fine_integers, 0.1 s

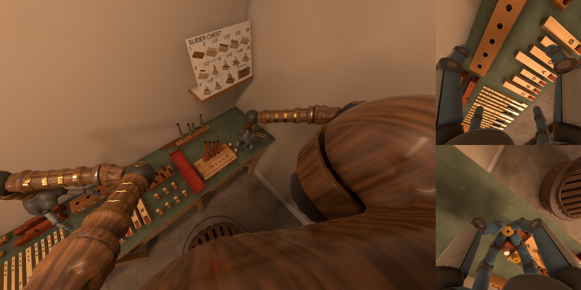R 531 -437 860, 0 0 -100, -6 100 0, 20, tips 0 -21 179, 20 0 179, 0 19 179, -20 0 178. L 537 541 980, 0 0 -100, 0 -100 0, 195, tips 0 110 179, 110 0 179, 0 -110 179, -110 0 179. Base. Head -25 56. Camera 101 -32 1715, 50 -24 -83, -42 -91 0
53089,-43746,86036,-959,31373,4,2024,0,-2112,17865,2022,-6,17870,-48,1871,17874,-1968,-31,17829,53655,54074,98028,-31406,2,42,19540,0,10973,17884,10977,1,17882,0,-10982,17880,-10982,1,17879,0,0,0,-4378,9800

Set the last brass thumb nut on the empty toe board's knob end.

53309,-40026,87329,1369,31368,16,541,0,-890,17223,217,2,16850,-31,84,16881,-267,-6,16912,53622,54071,98038,-31413,3,38,19540,0,10973,17884,10977,2,17882,0,-10981,17880,-10982,1,17879,-1,-22,-3,-4355,9800
